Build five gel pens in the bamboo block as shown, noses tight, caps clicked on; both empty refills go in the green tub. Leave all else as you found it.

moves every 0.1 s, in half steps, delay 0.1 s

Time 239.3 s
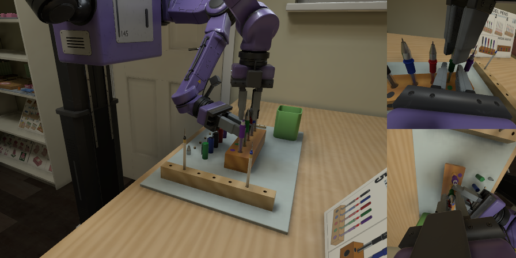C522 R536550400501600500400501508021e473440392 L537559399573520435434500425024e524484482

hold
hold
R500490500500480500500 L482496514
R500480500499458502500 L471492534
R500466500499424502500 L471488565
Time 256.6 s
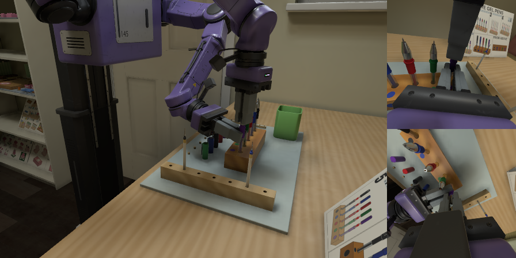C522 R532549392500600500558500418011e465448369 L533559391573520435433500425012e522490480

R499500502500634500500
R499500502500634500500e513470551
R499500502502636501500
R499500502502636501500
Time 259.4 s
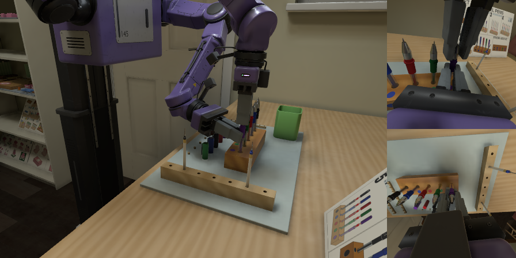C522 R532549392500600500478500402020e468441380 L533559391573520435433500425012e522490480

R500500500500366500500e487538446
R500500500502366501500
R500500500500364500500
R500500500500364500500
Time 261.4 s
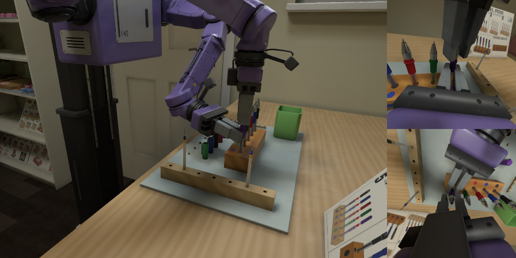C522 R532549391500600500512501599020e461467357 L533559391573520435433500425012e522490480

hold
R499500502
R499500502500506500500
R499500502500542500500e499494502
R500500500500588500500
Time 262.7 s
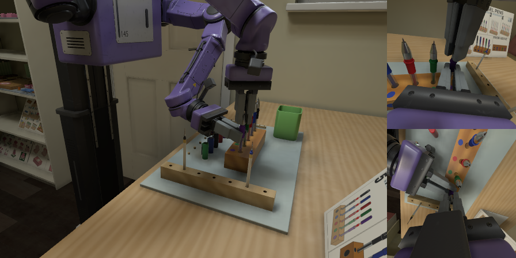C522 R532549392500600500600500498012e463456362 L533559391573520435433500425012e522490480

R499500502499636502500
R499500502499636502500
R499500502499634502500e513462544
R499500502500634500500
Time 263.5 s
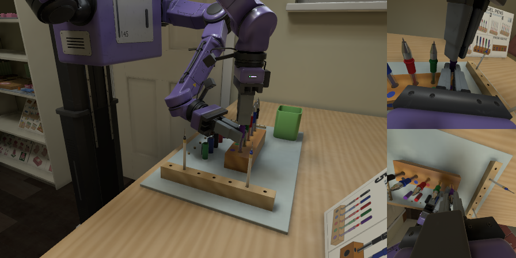C522 R532550391500600500488500401012e467443377 L533559391573520435433500425012e522490480

R499500502500636500500
R499500502500634500500e514480556
R499500502500634500500
R499500502499634502500
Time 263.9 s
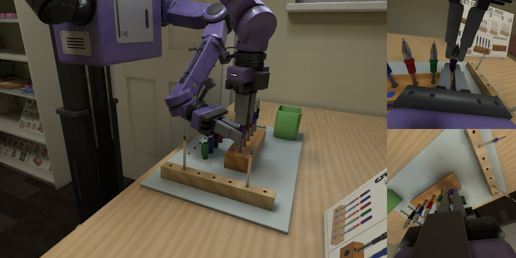C522 R532550391501600500419501442012e470438388 L533559391573520435433500425012e522490480

R499502502499636502500
R500502503499632502500e512494555
R499500502500600500500
R499500502500562500500
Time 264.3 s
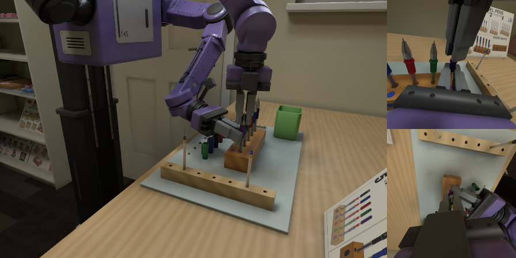C522 R532550391500600500402500521012e472436398 L533559391573520435433500425012e522490480

R499500502500534500500
R499500502500524500500
R499500502500522500500
R499500502502520501510
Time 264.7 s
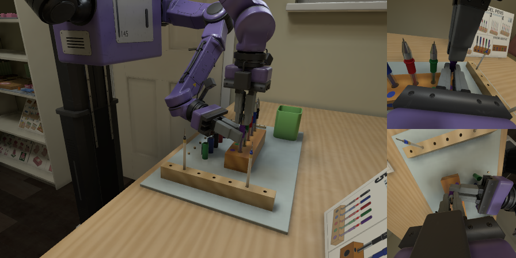C522 R532550391500600500414501551012e473436402 L533559391573520435434500425012e522490480

R499500502502514501508
hold
hold
R500500500500494500500
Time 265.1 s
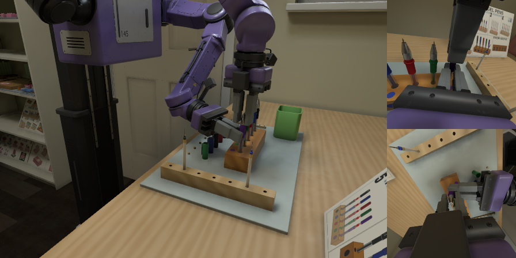C522 R532550392500600500419500559020e473436403 L533559391573520435433500425012e522490480

R500500500500458500500
R500500500500414500500
R500500500500378500500
R500500500500366500500
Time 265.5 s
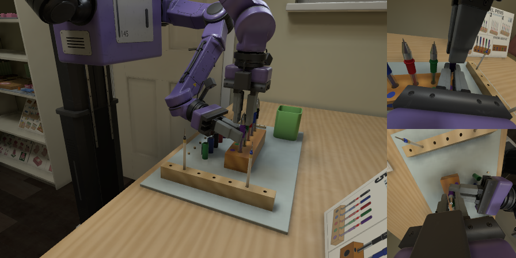C522 R532550392500600500409500541020e472436400 L533559391573520435433500425012e522490480

R500500500500364500500e487510439
R500500500500364500500
R500500500501364498500
R500500500501364498500
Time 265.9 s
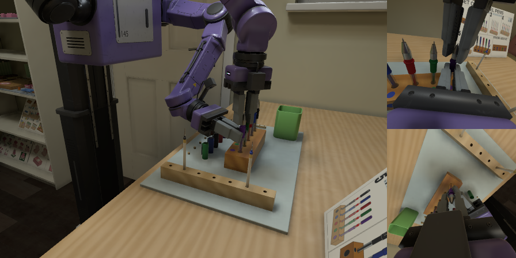C522 R532550392500600500408500460020e470438390 L533559391573520435433500425012e522490480

R500500500500364500500e485524438
R500500500500366500500
R500500500500366500500
R500500500500366500500
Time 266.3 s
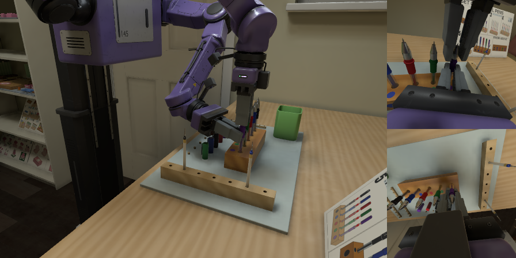C522 R532550392500600500469500405020e468442379 L533559391573520435433500425012e522490480

R500500500500364500500e486538448
R500498500500364500500
R500500500500364500500
R500500500500364500500
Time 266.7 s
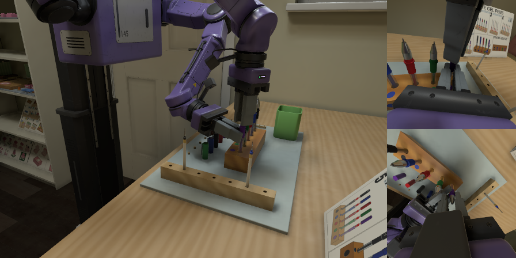C522 R532550392500600500549500413020e466448370 L533559391573520435433500425012e522490480

R500500500500364500500e488542462
R500500500500366500500
R500500500501366498500
R498500499500366500500e491540471
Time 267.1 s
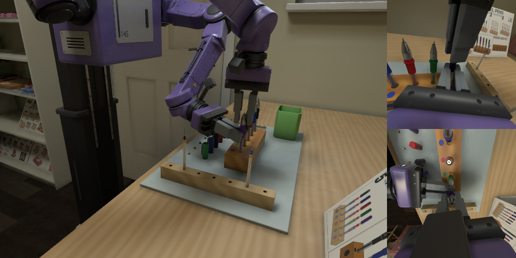C522 R532550392500600500598500478020e464455364 L533559391573520435433500425012e522490480

R497500500500364500500
R500500500500364500500
R500502500500364500500
R500500500500366500500e493538483
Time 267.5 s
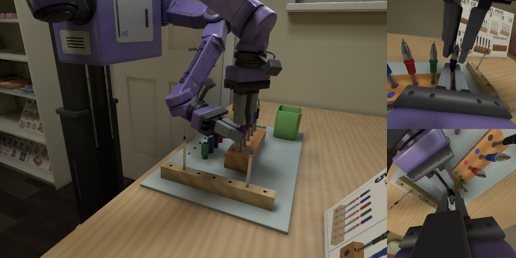C522 R532550392500600500582500557020e462462359 L533559391573520435433500425012e522490480

R499500502500386500500
R500500500501410498500
R500500500500446500500
hold
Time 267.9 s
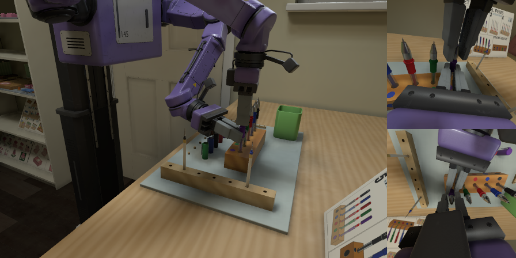C522 R532550392500600500523500597020e461467357 L533559391573520435433500425012e522490480

R500500500500494500500
hold
R500500500
R499500502500500500480
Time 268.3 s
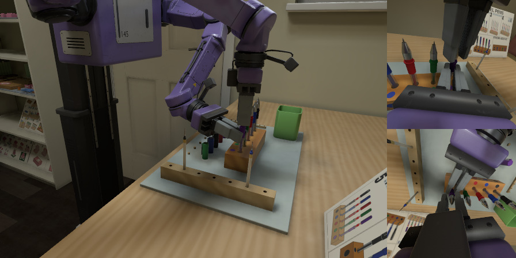C522 R532550391500600500512500599020e461468356 L533559391573520435433500425012e522490480

hold
hold
hold
R500500500500506500500
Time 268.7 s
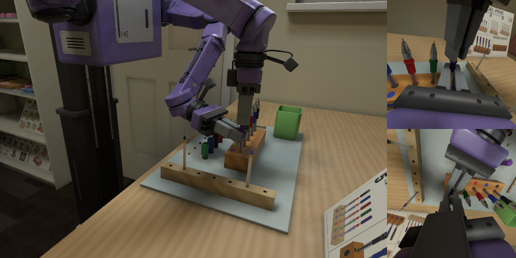C522 R532550392500600500512500599011e461468356 L533559391573520435433500425012e522490480

R500500500500542500500
R500500500500588500500e504482508
R500500500500622500500
R500500500500634500500
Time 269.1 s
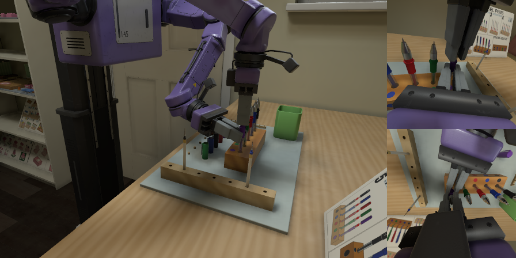C522 R532550391500600500534500594011e461466357 L533559391573520435433500425012e522490480

R500500500500636500500e509466519
R500500500500636500500
R499500502499636502500
R500500500500636500500e510462527
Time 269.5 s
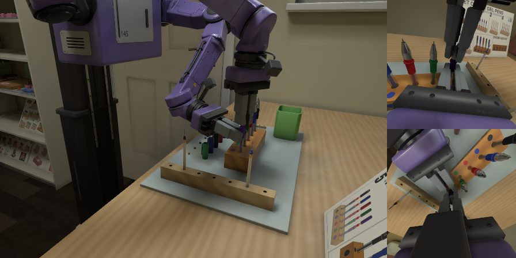C522 R532550392500600500592500539011e462460360 L533559391573520435433500425012e522490480

R499500502499636502500
R500498500500632500500
R500498500500608500500e509470526
R500498500500578500500
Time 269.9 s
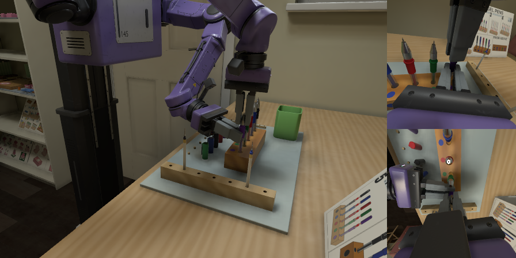C522 R532550392500600500591500458011e464453365 L533559391573520435433500425012e522490480

R499500502500554500500
R500500500500546500500
R500500500500544500500
R499500502500548500500
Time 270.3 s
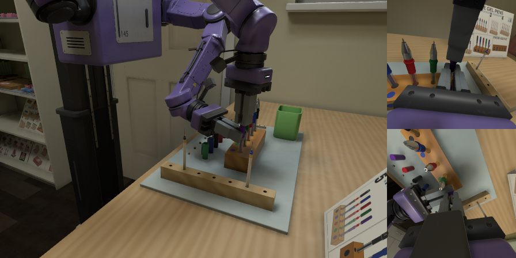C522 R532550392500600500566500425011e465450368 L533559391573520435433500425012e522490480

R499500502500572500500e507482522
R499500502499602502500
R499500502500626503500
R499498502500634500500e513468551
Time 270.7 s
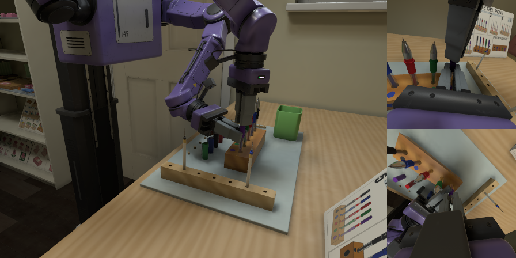C522 R532550392500600500529500404011e466446372 L533559391573520435433500425012e522490480

R499500502500636500500
R499498502500632500500
R499498502500608500500
R499498502500578500500
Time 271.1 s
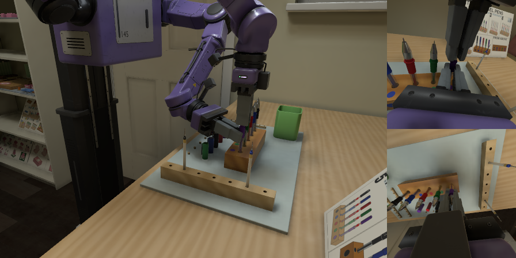C522 R532550391500600500450500414011e468441382 L533559391573520435433500425012e522490480

R500500500500470500500
hold
hold
L498500499
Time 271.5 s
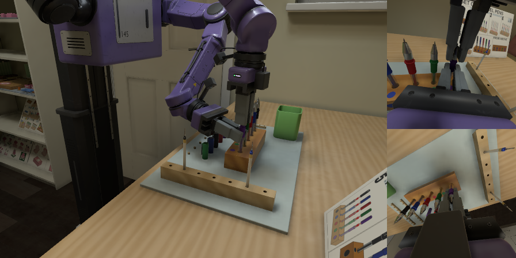C522 R532550392500600500443500418012e469440383 L533559391573520435433500425012e522490480

hold
R502500501500518500500
R500500500500554500500e504492518
R500500500500590500500
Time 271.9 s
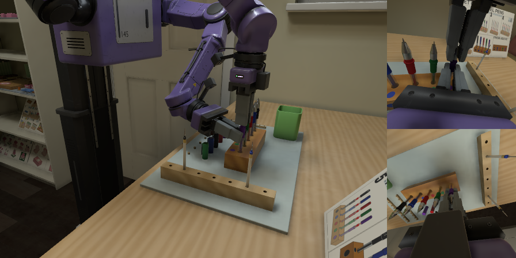C522 R532550392500600500445500417012e469440383 L533559391573521435434500425012e522490480

R500500500498608499500
R500500500498612499500
R500500500500614500500
R500500500500606500500e509494543
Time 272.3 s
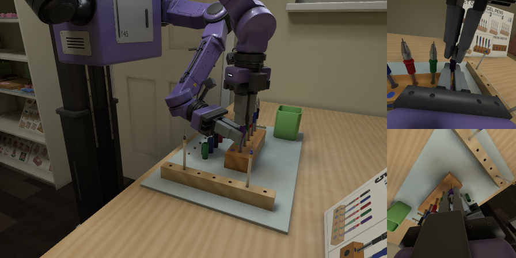C522 R532550392501600500408501462012e470438390 L533559391573520435433500426012e522490480

R500500500500588500500
R500500500500560500500
R500500500500532500500
R500500500500512500510 L499500502500500500512
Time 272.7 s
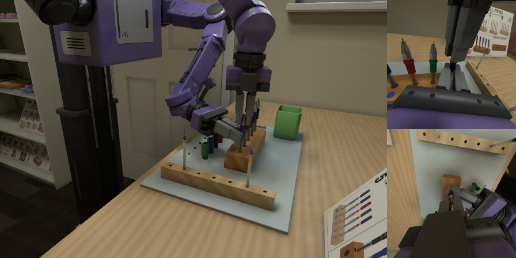C522 R532550391501600500401501516012e472437397 L532559391573520435433500426012e522490480

R500500500500502500509
R500500500500500500500 L500500500
hold
hold
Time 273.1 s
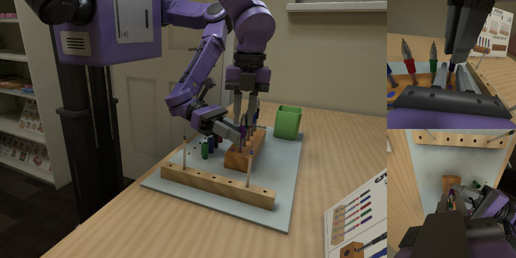C522 R532550391501600500402501522021e472437398 L532559391573521434433500426024e522490480

hold
R500480500500488500500 L484498516
R499456502499474502500 L471494534
R494428513500454500500 L471490565
R485416531500440500503 L488490592
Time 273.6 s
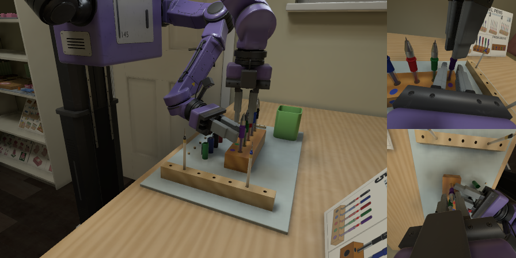C522 R532547391500600500401500516021e470435397 L530559393573521434433500426024e522489480

R469440564500430500500 L518492613
R458478593499426502500 L542494621
R450516612500426503500e488484516 L559496623e538456564
R451536610500428503500e503496517 L564498624
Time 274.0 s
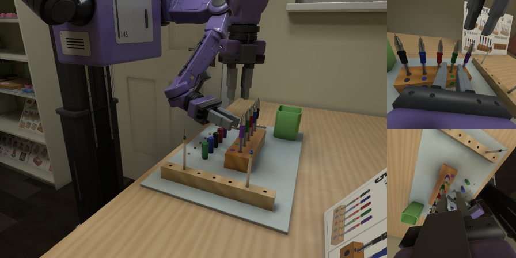C522 R527537401501600500403501476024e463428398 L531557410572521434433500426024e528482487

R459564589502428501500e523516512 L564498624
R469592564500428500503e543538509 L562496623
R483612534500428500500 L562496623
R493614517502430501500 L563496621
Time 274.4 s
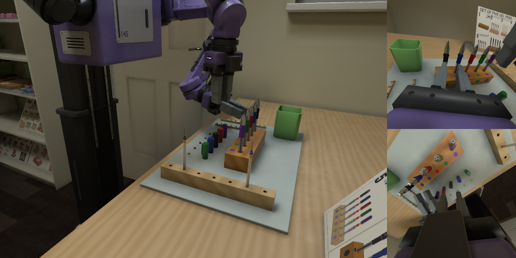C522 R520546417500600499423500436027e466429401 L542556432572521434433500426024e534474500

R498594503503442500500 L563498621
R500568500501454498500 L562496620e507470573
R500536497500474497500 L561496617e503466571
L554496610e499472563
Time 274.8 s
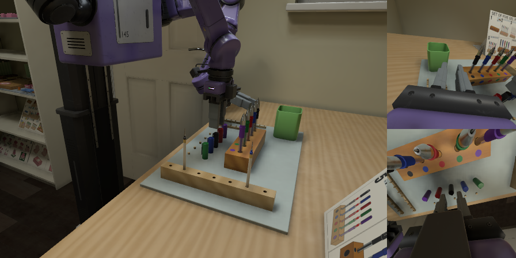C522 R519564419499600500452500412027e475440399 L553556454573521434433500426024e537468515

R498502499500498500500 L545496591e498482555
R500500500 L532498565e497488535
L519498536
hold
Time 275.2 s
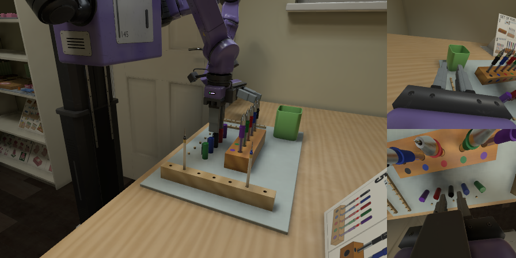C522 R519566419500600500457500410027e476442399 L562555471572520434433500426024e536463525

hold
hold
hold
R500518500
